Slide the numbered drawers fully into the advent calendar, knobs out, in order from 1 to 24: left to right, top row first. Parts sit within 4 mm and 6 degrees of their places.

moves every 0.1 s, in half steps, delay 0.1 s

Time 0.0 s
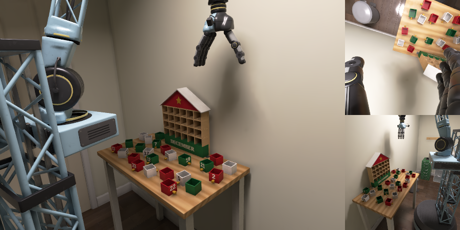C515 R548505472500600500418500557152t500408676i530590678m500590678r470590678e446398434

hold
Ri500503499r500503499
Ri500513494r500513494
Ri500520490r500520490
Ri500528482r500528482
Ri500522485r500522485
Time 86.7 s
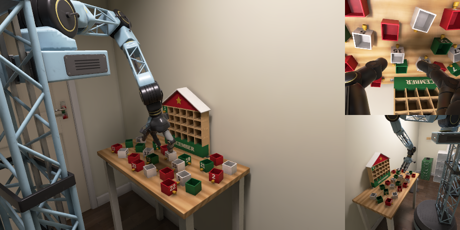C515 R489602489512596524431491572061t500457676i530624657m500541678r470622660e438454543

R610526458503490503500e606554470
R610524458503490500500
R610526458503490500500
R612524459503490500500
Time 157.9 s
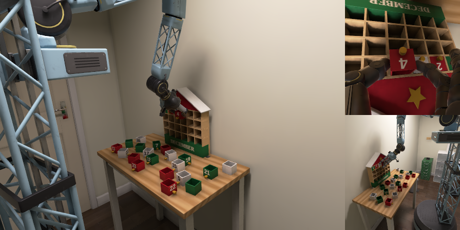C515 R505576551536570562423485562046t500464676i530600675m500533678r470595677e508418484

R503496508497506503500
R505498507
R507498507
hold
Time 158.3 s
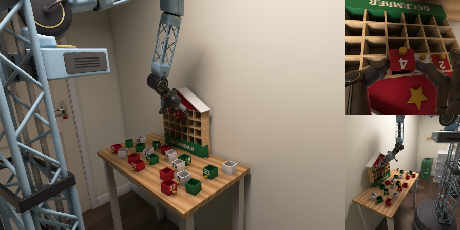C515 R506576553536572559425485564046t500464676i530600675m500533678r470595677e507417485

R503500503
hold
hold
Ri500499500m500482495
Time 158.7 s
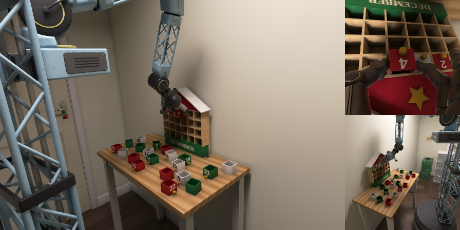C515 R506576553536572559425485564046t500464676i530599675m500533678r470595677e506417485

Rt500506499m500491498
Rt500499500i500501500m500500501
Ri500501500m500501500
hold
Rt500499500m500500499
Rt500499500m500501500
Rt500495500i500503498m500505500r500504498
Rt500494500i500512492m500506500r500516491
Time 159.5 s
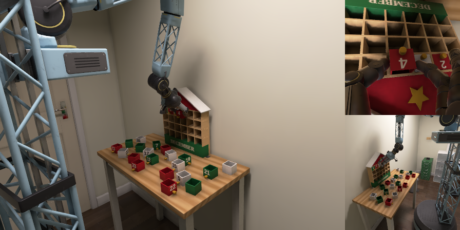C515 R506576553536572559425485564051t500462676i530600675m500536678r470595677e506417485

Rt500495500i500514491r500520488
Rt500498500i500515490m500502500r500519487
R490498490497498503500i500514489r500515489e505494488
R475494477495494509500i500510491r500510492
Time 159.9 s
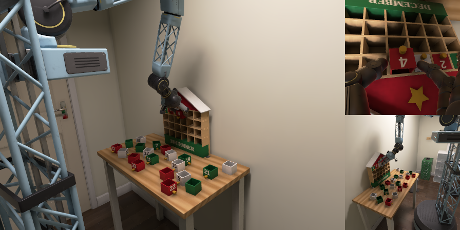C515 R506576553536572559425485564060t500457676i530615665m500541678r470615664e507417484

R462490473493490513500i500507494
R455490480493490513500r500504497
R455492505495492509500
R456496530496496504500
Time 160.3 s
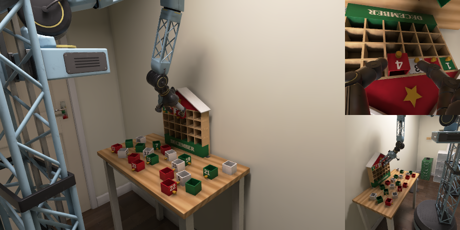C515 R498574549527577558422482560060t500457676i530624657m500541678r470624657e506412482

R470498541e477496533
R493498540
R515496531
R526496524
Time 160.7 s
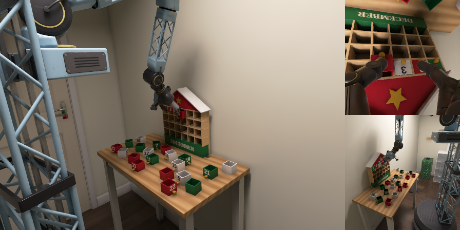C515 R494574556526578557422482560060t500457676i530624657m500541678r470624657e502411487

R528496523
R526496522
R519496515
R509498508
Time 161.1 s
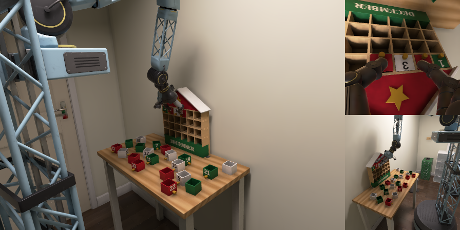C515 R499573561526578557422482560060t500457676i530624657m500541678r470624657e502410487

hold
R503500503
Rt500499500
R488500492m500501500
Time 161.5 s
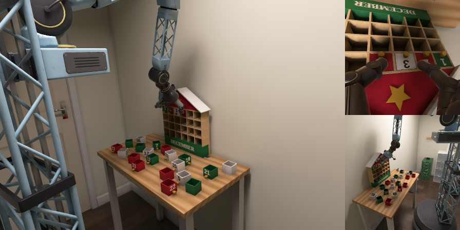C515 R500573561526578557422482560060t500458676i530624657m500541678r470624657e502410487

R466500472e504500493
R457508444497490503500e517504475
R470520418493478505500e534506452
R495536400486466506500e550510429
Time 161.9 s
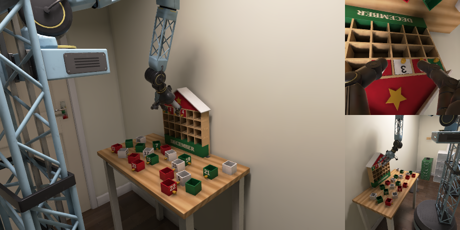C515 R493575551521580557418482555061t500457676i530624657m500541678r470624657e505411483

R513548389481456509500e559516410
R522552385478450509500e560518400
R528556379473446508500e554524403
R529558380472446507500e548530410
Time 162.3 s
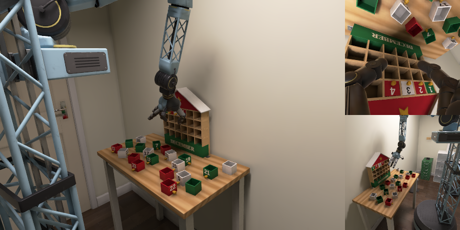C515 R495585528499588547405484528061t500457676i530624657m500541678r470624657e516414465

R529558383472446504500e541532423
R528558381472446501500
R527558383472446498500
R525558384473448497500
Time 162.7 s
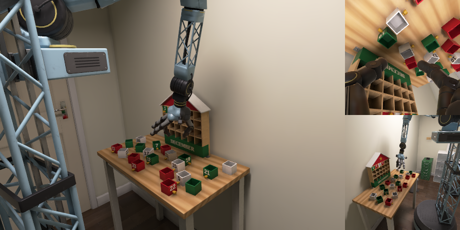C515 R500597504484595527401485493061t500457676i530624657m500541678r470624657e522421453

R525558384472448495500
R525558384473448491500
R520558387473448488500
R519550403475454488500
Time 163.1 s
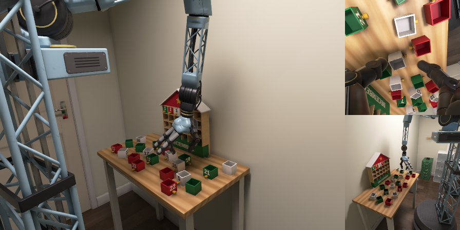C515 R505609480483598504410486460061t500457676i530624657m500541678r470624657e522427460

R516536424483464489500
R509522452488478492500
R505510477
R501502496
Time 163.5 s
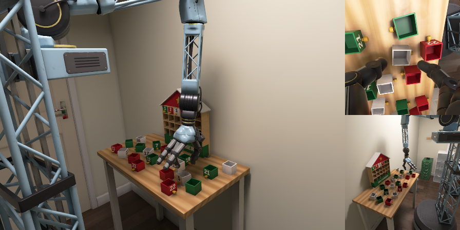C515 R507615469488599493417486445061t500457676i530624657m500541678r470624657e518430472

hold
hold
R492514506
R481536515
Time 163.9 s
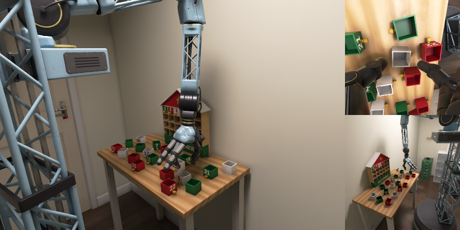C515 R507615469488599493417486446061t500457676i530624657m500541678r470624657e517431475

R479552516
R489556512
R497554503499500499500
R499552499
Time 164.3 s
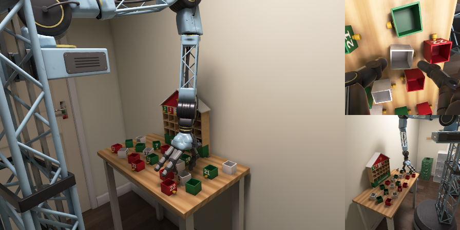C515 R504626471488599492417486446061t500457676i530624657m500541678r470624657e516442482

R499538501
hold
hold
hold
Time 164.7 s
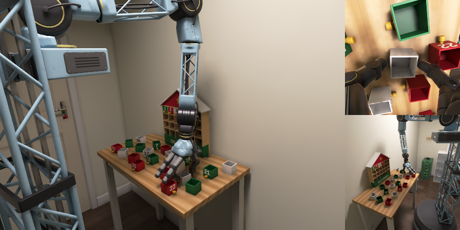C515 R504631471489599492417486446061t500457676i530624657m500541678r470624657e516447484

hold
Rt500502500m500498500
Rt500505500m500495500
hold
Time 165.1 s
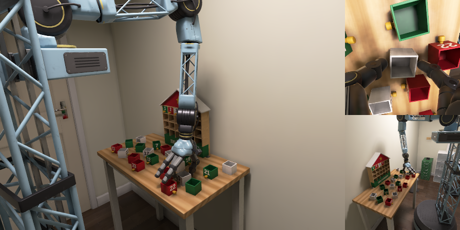C515 R504631471489599492417486446059t500458676i530624657m500540678r470624657e516447484

Rt500505500m500495500
Rt500505500m500495500
Rt500505500
Rt500502500i500499501r500499501
Ri500494505m500496499r500494505
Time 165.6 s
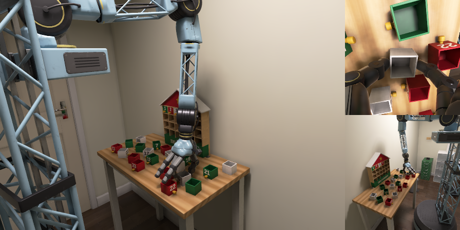C515 R504631471489599492417486446050t500463676i530624657m500536678r470624657e516447484

Rt500503499i500493506m500494499r500493506
Ri500493506r500493506
Ri500493505m500495499r500494505
hold
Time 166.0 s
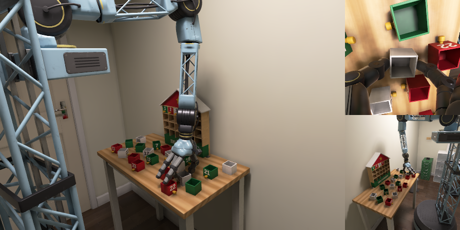C515 R504631471489599492417486446049t500463676i530616664m500535678r470617664e516447484

Ri500497502r500498501
R500494500t500504499i500496502m500493499
R500466500t500506499i500493505m500491498r500497502
R500436500i500492505r500492505
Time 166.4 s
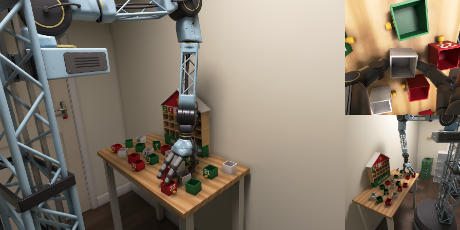C515 R504629471489599492417486446048t500463676i530610668m500535678r470614666e516445484

R496414502i500492505m500491498
R482416508500498500500i500492504r500492505
R450436525499494501500i500492504r500492505
R419462540499492501500i500493503r500492505
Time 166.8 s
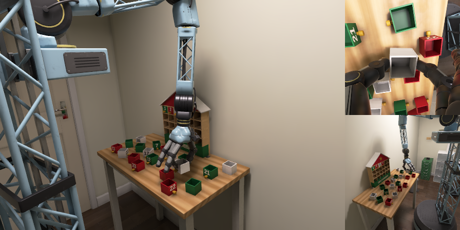C515 R500613473489599492418487444048t500463676i530601673m500534678r470604672e511429486

R404484548499490501500i500494503e423490601
R403498546499490501500e419502602
R405506543499490501500e413514600
R403514546500490500500e403524601
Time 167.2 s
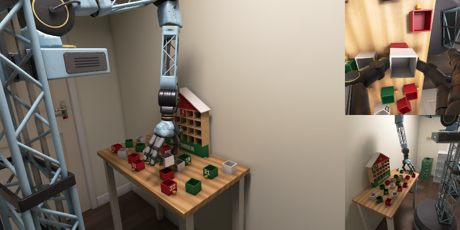C515 R481611482489599490422486439048t500463676i530595676m500534678r470599675e493428507

R408526546500490500500e407536591
R432542532
R462556517
R487560505501498501500
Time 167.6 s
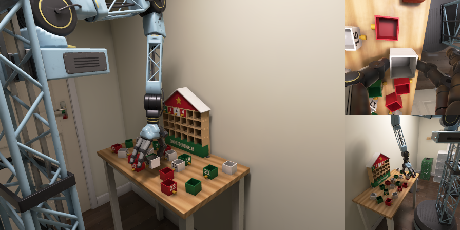C515 R466619489490599490425486436048t500463676i530595676m500534678r470599675e478438523

R497560500
R500558500
R500546500
R500524500
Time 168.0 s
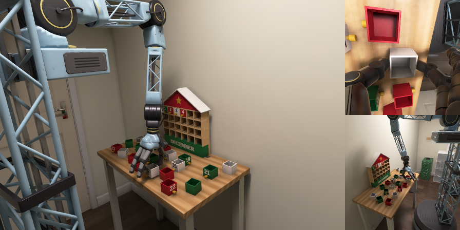C515 R466631490489599490425485435048t500463676i530595676m500534678r470599675e479450525

R500506500
hold
hold
Rt500504499m500495499
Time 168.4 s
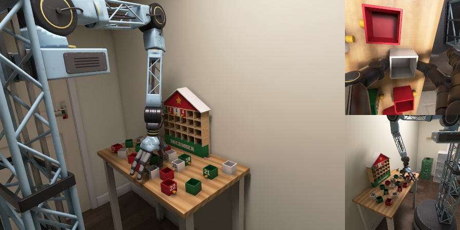C515 R466632490490599490425486435048t500463676i530595676m500535678r470599675e478451525

Rt500501500m500499500
Rt500499500m500501500
hold
Rt500498500m500501500
hold
Rt500495500m500504500
Rt500495500i500514493m500505500r500512493
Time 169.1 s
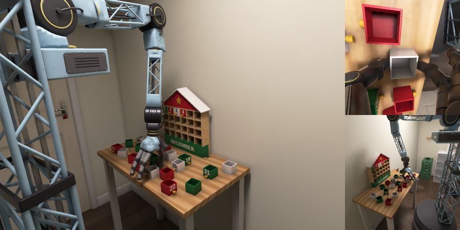C515 R466632490490599490425486435052t500461676i530595676m500537678r470599675e478451525

Ri500520489m500504500r500515491
Ri500523485r500515491
Rr500512491
Ri500511491r500508493
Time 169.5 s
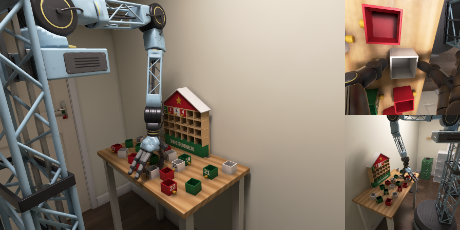C515 R466632490490599490425486435060t500457676i530615665m500541678r470614666e478451525

Ri500507494
hold
hold
R500470500i500501499
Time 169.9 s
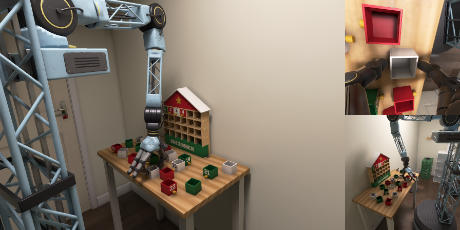C515 R466632490490599490425486435061t500457676i530623658m500541678r470615665e478451525

R500440500500504500500
R500426497507518504500r500506495
R497436492513536509500i500501500
R499458486520554513500e607464403
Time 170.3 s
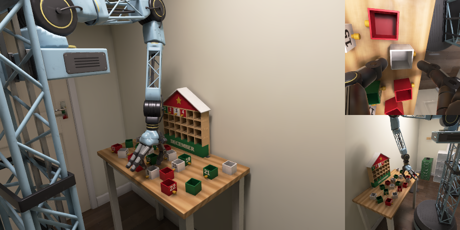C515 R466620489488599494420487441061t500457676i530624657m500541678r470616665e485438518

R495480485527564515500r500505496e600498410
R490492485532570513500r500505496e592526416
R485496486533572509500r500505496e591544410
R487498485534572504500r500505495
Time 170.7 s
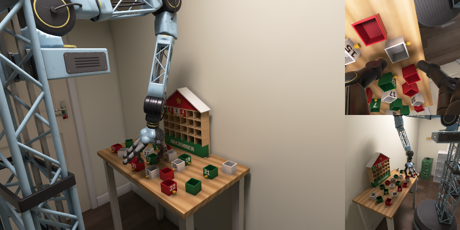C515 R464616488483597519403487479061t500457676i530625657m500541678r470620661e503441501

R487500485535570500500r500504496
R485500486535570497500
R484500488534570493500r500505496
R485500486532568489500e552636409
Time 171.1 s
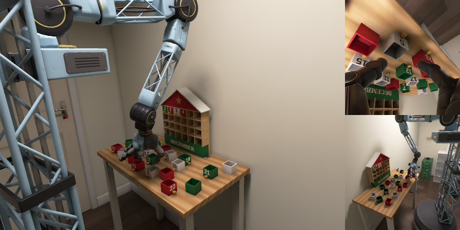C515 R462615486500589545404487526061t500457676i530625657m500541678r470621661e516459485

R485500489529564486500e539646408
R487500491522554485500r500501499e521636421
R488502492518544487500
R493500496512528490500
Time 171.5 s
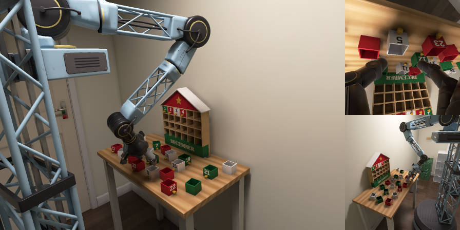C515 R460615484529580553421488560061t500457676i530625657m500541678r470625657e522484469

hold
R500502500503504497500
R500502500
hold
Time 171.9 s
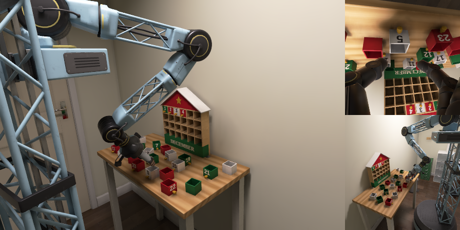C515 R460615483536576554427488567061t500457676i530625657m500541678r470625657e522489467

hold
hold
R510522510
R519544518500498500500
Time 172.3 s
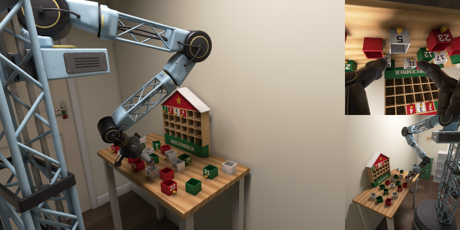C515 R460615483536576554427488567061t500457676i530625657m500541678r470625657e521489468

R516556515e493526499
R506556505e493536493
R500554500e490540496
R500548500e489536500
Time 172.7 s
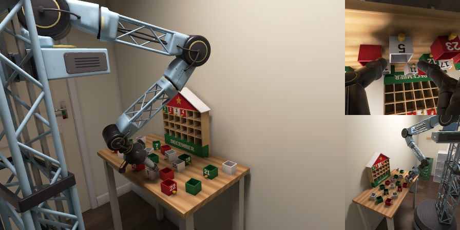C515 R462626486536576554426488566061t500457676i530625657m500541678r470625657e520496467

R500530500e493522499
hold
hold
hold
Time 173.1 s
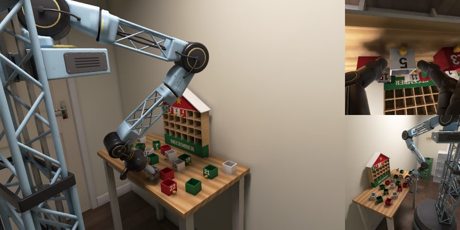C515 R462632486536576554426488566061t500457676i530625657m500541678r470625657e519499467

Rt500502500m500498500
Rt500505500m500495500
hold
Rt500505500m500495500
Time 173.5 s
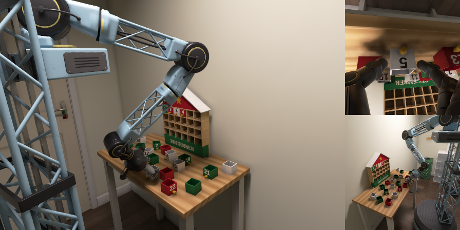C515 R462632486536576554426488566056t500459676i530625657m500538678r470625657e519499467

Rt500505500m500495500
Rt500505500m500495500
Rt500501500m500498500
Rt500502499i500497503m500496499r500496504
Rt500503500i500495505m500494499r500494505
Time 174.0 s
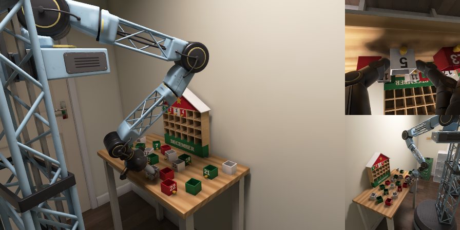C515 R462632486536576554426488566049t500463676i530624657m500535678r470624657e519499467

Rt500504499i500494505r500493506
Ri500495504m500495499r500495504
Ri500497502r500494504
hold
